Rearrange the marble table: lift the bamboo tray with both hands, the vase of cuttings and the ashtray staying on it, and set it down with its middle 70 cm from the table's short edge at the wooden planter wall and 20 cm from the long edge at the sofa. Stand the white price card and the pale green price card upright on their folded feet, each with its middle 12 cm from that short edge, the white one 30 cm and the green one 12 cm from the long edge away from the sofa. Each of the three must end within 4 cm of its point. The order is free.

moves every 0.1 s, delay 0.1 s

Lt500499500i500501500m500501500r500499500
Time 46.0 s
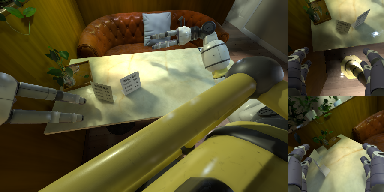C555 R520607447403525507517543589202t529383735i529616735m471616735r471384735e634646345 L416581292495592539600504502202t529617735i529383734m471383734r471617734e368449168

L503506504496499504500t500488500i500512500m500512500r500488500e506496522
L508516510490498509500t500488500i500512500m500512500r500488500e516494558
L515525517484498514500t500490500i500511500m500511500r500489500e525496590
L518531520480499517500t500494500i500511500m500511500r500489500e530504609
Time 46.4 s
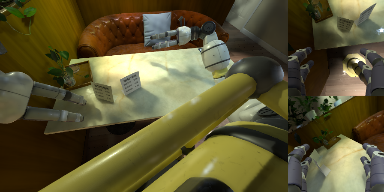C555 R520607447404525507517543589202t529383735i529616735m471616735r471384735e635646345 L418587295484595527599515503182t529604735i529396735m471396735r471604735e374447188

L519534520480501518500t500495500i500511500m500511500r500489500e531517615
L520535520481505517500t500495500i500511500m500511500r500489500e529529611
L521536520481508517500t500493500i500511500m500511500r500489500e528539604
L522538521483512515500t500492500i500511500m500511500r500489500e525548595
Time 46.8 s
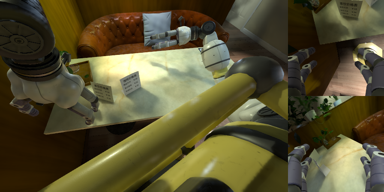C555 R520607447403525507517542589202t529383735i529616735m471616735r471384735e634646345 L425600302461592501592539490160t529596735i529410735m471410735r471589735e386458234

L524541521487517512500t500492500i500511500m500511500r500489500e526545575
L525541520491522508500t500491500i500511500m500511500r500489500
L530543519492526506500t500491500i500512500m500512500r500489500
L540547522492530506500t500491500i500512500m500512500r500488500
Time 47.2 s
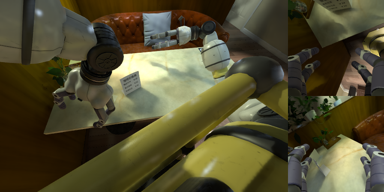C555 R520607447403525507517543589202t529383735i529616735m471616735r471384735e635646345 L434614309449586497580547462137t529586735i529423735m471423735r471577735e395471256

L545546521493529504500t500491500i500512500m500512500r500488500e538537543
L545538514494525501500t500491500i500512500m500512500r500488500e514548540
L541529509496521498500t500490500i500512500m500512500r500488500e491557537
L540525508496518496500t500490500i500512500m500512500r500488500e486559533
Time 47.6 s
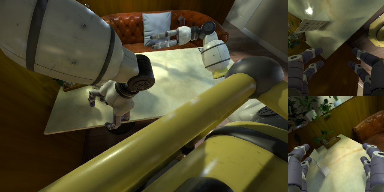C555 R520607447403525507517543589202t529383735i529616735m471616735r471384735e634646345 L453633317445583507555543428106t529572735i529440735m471440735r471560735e409495280

L541521506496513495500t500489500i500512500m500512500r500488500e486556527
L542519503496510494500t500489500i500512500m500512500r500488500e491554523
L540519502496508493500t500488500i500512500m500512500r500488500e491554520
L541517501495507491500t500488500i500512500m500512500r500487500e495547516
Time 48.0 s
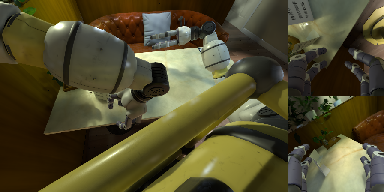C555 R520607447403525507517543589202t529383735i529616735m471616735r471384735e635646345 L470641319452587509546534418077t529557735i529455735m471455735r471545735e406517290

L542515500495505490500t500487500i500506500m500506500r500494500e494549514
L541513500495504489500t500487500i500505500m500505500r500495500e495544511
L548514499494504485500t500487500i500503500m500503500e497542509
L560515499494504480500t500497499i500508499m500508499r500492499e497540507
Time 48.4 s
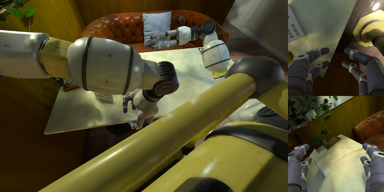C555 R520607447403525507517542589202t529383735i529616735m471616735r471384735e635646345 L490647318467594503545519413051t529540735i529463735m471463735r471537735e406536295

L567512497494503474500t500492497i500516496m500516496r500484496e489541504
L571508496494502469500t500498500i500499500m500499500r500501500e479546501
L567502496496502465500t500498501i500494501m500494501r500506501e469550497
Rt500501500i500499500m500499500r500501500 L561496497498502464500
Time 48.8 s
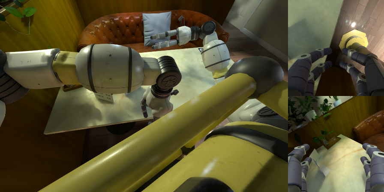C555 R520607447403525507517543589202t529383735i529616735m471616735r471384735e634646345 L519650316503600495544495411043t529536734i529467734m471467734r471533734e402553296

R494500494500499497500t500512500i500488500m500488500r500512500 L555489498500503463500
R485500485500498492500 L550482499502503462500
R475499476501498487500t500510499i500489499m500489499r500510499 L545474501503503462500
R467500468502497483500t500506499i500490499m500490499r500510499 L542468502505504462500
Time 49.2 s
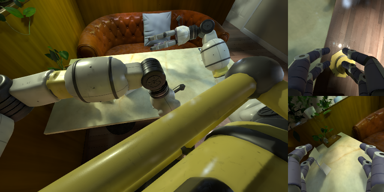C555 R517607443405531505519541589184t529395735i529605735m471605735r471395735e635644346 L541645316543590495535478409045t529536735i529465734m471465734r471535734e391570293

R462501463502496481500t500505500i500489500m500489500r500511500 L540461507507506462500e472570474
R462501461501496482500t500506500i500488500m500488500r500512500 L536457511509507464500
R461501461500496484500t500508500i500487500m500487500r500512500 L530455518512508465500
R462502462500496486500t500508500i500488500m500488500r500512500 L521459524516508467500
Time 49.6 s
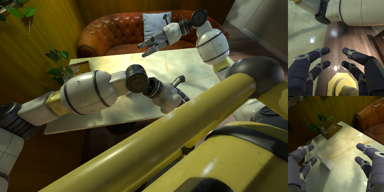C555 R499609425418557503526533591157t529405734i529588734m471588734r471412734e636632357 L560625320583556496510477403045t529536735i529465734m471465734r471535734e382602283

R464503464500497490500t500508500i500488500m500488500r500512500e477491519 L509466531520506469500
R464504464500498494500t500508500i500487500m500487500r500512500 L497476536525501472500
R463504464499498497500t500509500i500488500m500488500r500512500 L485485537529495476500
R462504462499498499500t500510500i500488500m500488500r500512500 L475494535532488480500
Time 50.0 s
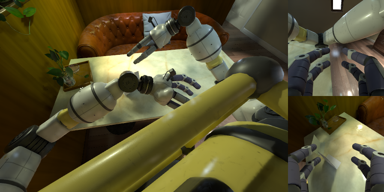C555 R485611410425566502528529591130t529416734i529572734m471572734r471427734e627630363 L561612334597523504502509400046t529536735i529465734m471465734r471535734e385629270

R460504460499498499500t500510500i500488500m500488500r500512500 L468501531534483483500
R460503459500498498500t500510500i500488500m500488500r500512500 L462508524534479487500e488559437
R459502460500498497500t500510500i500488500m500488500r500512500 L459514519531476490500
R459503460500497496500t500511500i500488500m500488500r500512500 L455520512524475493500
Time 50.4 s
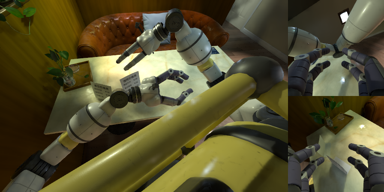C555 R469613394428569501528528592102t529430734i529557734m471557734r471442734e615632366 L547613346594497533530550419046t529536735i529464734m471464734r471535734e381652246

R462502463500497496500t500512500i500488500m500488500r500512500 L457522502515477496500
R468502468500498496500t500512500i500488500m500488500r500512500 L463522495506481498500e509544431
R473503474500498497500t500512500i500488500m500488500r500512500 L469520491499485500500e521542436
R476503478500498497500t500512500i500490500m500490500r500511500 L473520491495487501500e525536440
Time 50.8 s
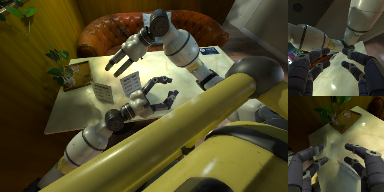C555 R455614380432573501528525593071t529445734i529542734m471542734r471457734e600631371 L531622346582490556550559436046t529536735i529464734m471464734r471535734e383668221

R474506478499498497500t500512500i500495500m500495500r500505500 L470523487488488502500e527533441
R471507478500498497500t500512500i500497500m500497500r500504500 L466526482481488502500e523526445
R471512480t500502500r500501500 L464529479475488503500e523521452
R472516485500499499500t500505498i500489497m500489497r500512497 L464530478468489502500e524515467
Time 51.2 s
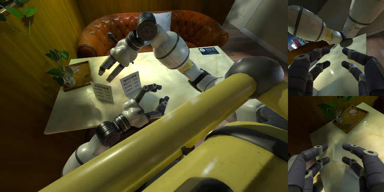C555 R444617371435576499527524593052t529459734i529536734m471536734r471463734e587631372 L518633340573507568559545433046t529536735i529464734m471464734r471535734e391679199

R476520491t500505500i500499500m500499500r500501500 L466528477464491502500e521509487
R481519496t500504501i500502501m500502501 L472524480466494502500e514503506
R487514499500500500500t500502501 L478520484471496502500e507498518
R495507500t500501500 L485515487476497502500e502496523
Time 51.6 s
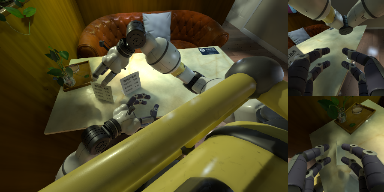C555 R435625369436577499527524593046t529463735i529535734m471535734r471465734e581634370 L506645331566539564565512425046t529536735i529464734m471464734r471536734e397681197

L488511490482498502500e500495523
Rt500501500 L494506495489499502500e498496517
Le499497510
hold
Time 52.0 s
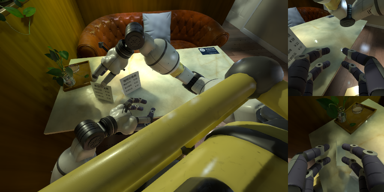C555 R435625369436577499527524593046t529464734i529535735m471535735r471465734e581635370 L503649329565550558567499426046t529536735i529464734m471464734r471536734e397680202

hold
R492510500
R483519500t500505500i500495500m500495500r500504500
R477527500
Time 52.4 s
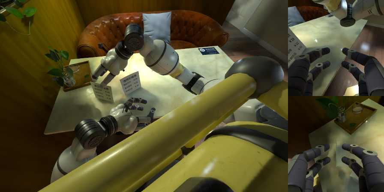C555 R433628369436577499527524593045t529464734i529535735m471535735r471465734e581635369 L503649329564550558567500426046t529536735i529464734m471464734r471536734e397680203

R477527500t500510500i500490500m500490500r500510500
R478527500t500501500i500498500m500498500r500501500
R478526500500500501500t500504499i500494498m500494498r500506499
R482522499t500505500i500495500m500495500r500505500
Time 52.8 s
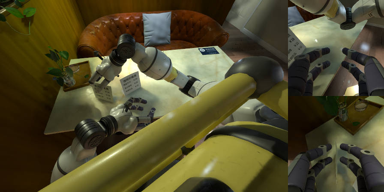C555 R423640369436577498527525593030t529472734i529527734m471527734r471471734e575640365 L503649329564550558567500426046t529536735i529464734m471464734r471536734e397680203

R487516500501500501500t500504500i500496500m500496500r500504500
R493508499t500504501i500497501m500497501r500504501
R497503500t500504500i500496500m500496500r500504500
Rt500505500i500495500m500495500r500505500
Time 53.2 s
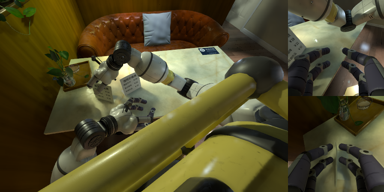C555 R419644369436577498526524593018t529478735i529522735m471522735r471478735e573642363 L503649329564550558567500426046t529536735i529464734m471464734r471536734e397680203

Rt500505500i500495500m500495500r500505500
Rt500505500i500495500m500495500r500505500
Rt500505500i500495500m500495500r500505500
Rt500505500i500495500m500495500r500505500
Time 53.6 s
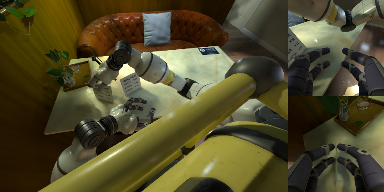C555 R419644369436576499526524593005t529485734i529516735m471516735r471484735e573642363 L503649329564550558567500426046t529536735i529464734m471464734r471536734e397680203

Rt500505500i500495500m500495500r500505500
Rt500505500i500495500m500495500r500505500
Rt500505500i500494500m500495500r500505500
Rt500506499i500493499m500494499r500506499
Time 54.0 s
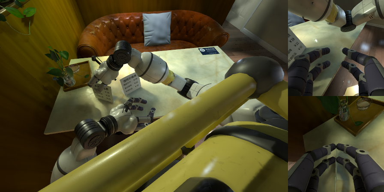C555 R419644369436576499526524593000t529488736i529513736m471512736r471487736e573642363 L503649329564550558567500426046t529536735i529464734m471464734r471536734e397680203

Rt500502499i500498499m500493499r500507499
Rt500505498i500494498m500495498r500505498
Rt500509497i500489496m500491496r500509496
Rt500511495i500485494m500487494r500513494
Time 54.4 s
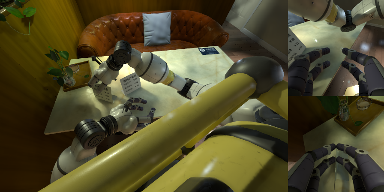C555 R419644369436576498526524593000t529489736i529513736m471512736r471488736e573642363 L503649329564550558567500426046t529536735i529464734m471464734r471536734e397680203

Rt500512495i500484494m500486494r500514494
Ri500484493
hold
hold
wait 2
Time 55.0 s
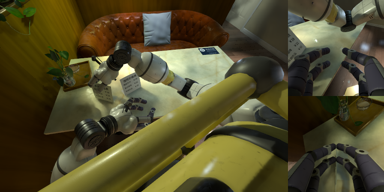C555 R419644369436576498526524593000t529489736i529513736m471512736r471488736e573642363 L503649329564550558567500426046t529536735i529464734m471464734r471536734e397680203

hold
Rm500486494
hold
R500499500
R500491500
R500480500500499500500
R499472499498494500500
R498470499497487499500
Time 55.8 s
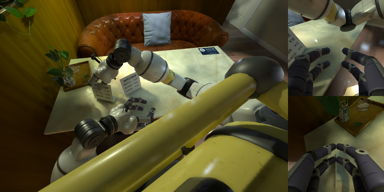C555 R419641369435576498526524594000t529489736i529513736m471512736r471488736e572641364 L503649329564550558567500426046t529536735i529464734m471464734r471536734e397680203

R497475499495480499500
R494479497494476499500
R488484491493479498500
R480484485494484497500r500514494
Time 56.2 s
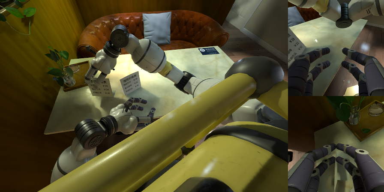C555 R418629366440576475499531595000t529489736i529513736m471512736r471488736e562630371 L503649329564550558567500426046t529536735i529464734m471464734r471536734e397680203

R472486477497500496500
R466489471500518494500
R465492469503530494500
R466493471504534494500
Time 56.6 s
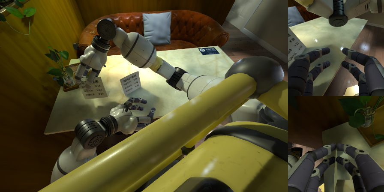C555 R406624357444579475508535593000t529489736i529513736m471512736r471488736e547626370 L503649329564550558567500426046t529536735i529464734m471464734r471536734e397680203

R467495474505535495500
R467497475505534496500
R464498474506534496500
R461499474506533496500
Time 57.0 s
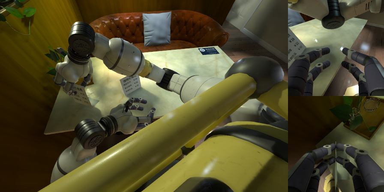C555 R393623348446584507553527580000t530489736i529513736m471512736r471488736e527622363 L503649329564550558567500426046t529536735i529464734m471464734r471536734e397680203

R453502474506526498500e436482469
R447507474507514501500e449485471
R452513482506497504500e477495485
R462516490504480507500e508509501
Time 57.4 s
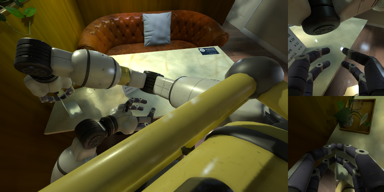C555 R376624340454584528575520563000t530489736i529513736m471512736r471488736e508616353 L503649329564550558567500426046t529536735i529464734m471464734r471536734e397680203

R473519499502471509500e529518513
R480521503500469510500e536520516
R486526503499475508500
R492531503499483506500
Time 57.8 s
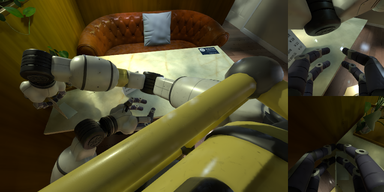C555 R362631336442580514550521584000t530489736i529513736m471512736r471488736e512619355 L503649328564550558567500426046t529536735i529464734m471464734r471536734e397680203

R496530501499490504500 L500500500
R499525500
R500514500500499502500
R501506500
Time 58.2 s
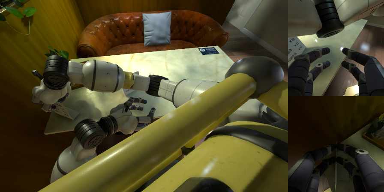C555 R360643336437577503534524591000t530489736i529513736m471512736r471488736e519626355 L503649328564550558567500426046t529536735i529464734m471464734r471536734e397680203

hold
hold
R500501500
Rt500510495i500486494m500488494r500512494
Rt500501497i500495496m500497496r500503496
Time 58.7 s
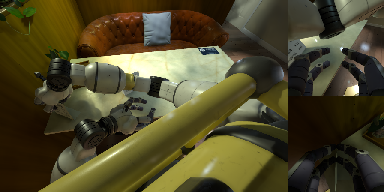C555 R360644337436577504534524591000t530489736i529513736m471512736r471488736e520627355 L503649328564550558567500426046t529536735i529464734m471464734r471536734e397680203

Rt500491498i500507498m500508498r500492498
Rt500487499i500512499m500513500r500487500
Rt500487500i500513500m500513501r500487501
Rt500494501i500507501m500507501r500493501
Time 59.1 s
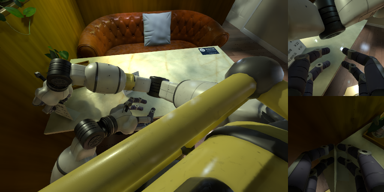C555 R360644337436577504534524591021t530476734i529523734m471523734r471477734e520627355 L503649328564550558567500426046t529536735i529464734m471464734r471536734e397680203

Rr500498500
hold
Ri500499500
hold
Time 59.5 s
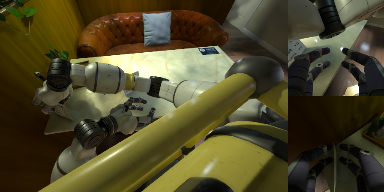C555 R360644337436577504534524591025t530475735i529525735m471525735r471475734e520627355 L503649328564550558567500426046t529536735i529464734m471464734r471536734e397680203

hold
hold
hold
hold
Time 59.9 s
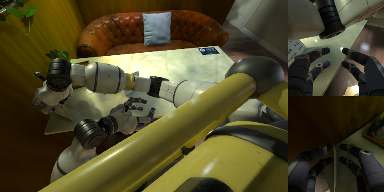C555 R360644337436577504534524591024t530475735i529525735m471525735r471475734e520627355 L503649328564550558567500426046t529536735i529464734m471464734r471536734e397680203

hold
R507485502e503493507
R514468504e504486513
R521450507501499500500e504479517
R525445508502497499500e505474519
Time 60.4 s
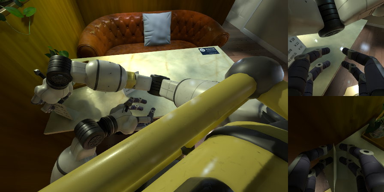C555 R363636338435576504534524591024t530475735i529525735m471525735r471475734e521623359 L502648328564550558567500426046t529536735i529464734m471464734r471536734e397680203

R533447516510492498500e514468527
R541457525518486497500e525465533
R546474535526481496500e538467537
R547489542528478494500e546470535
